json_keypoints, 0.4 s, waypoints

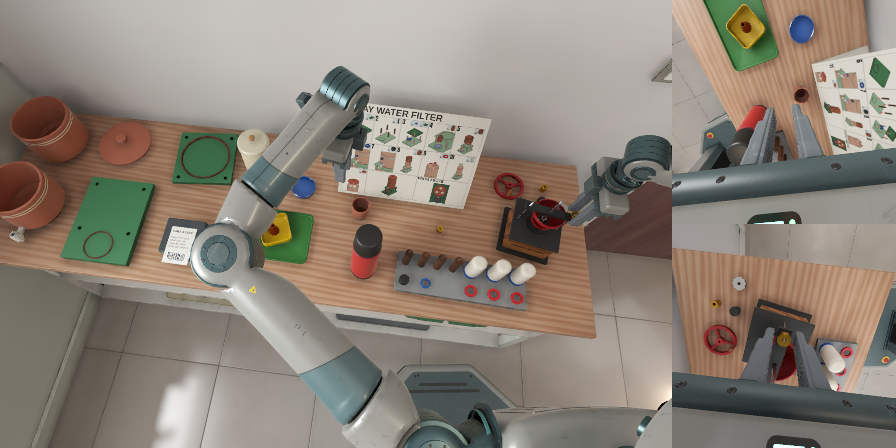R 571 -225 880, 0 0 -100, -98 18 0, 30. L 632 356 1000, 0 0 -100, 94 -33 0, 25. Base. Camera 140 375 1827, 40 0 -92, -1 -100 0
{"right": {"points": [571.7, -225.5, 1000.0, 596.0, -230.0, 880.0, 546.7, -220.8, 880.1]}, "left": {"points": [632.2, 355.7, 1119.9, 653.1, 348.2, 999.9, 610.9, 363.2, 999.9]}, "base": [0.0, 0.0, 0.000]}

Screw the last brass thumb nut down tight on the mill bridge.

{"right": {"points": [571.7, -225.2, 1027.2, 596.0, -229.8, 907.1, 546.7, -220.7, 907.2]}, "left": {"points": [632.2, 355.5, 1119.9, 653.1, 348.2, 999.8, 610.9, 363.2, 999.9]}, "base": [-0.1, 0.1, 0.000]}
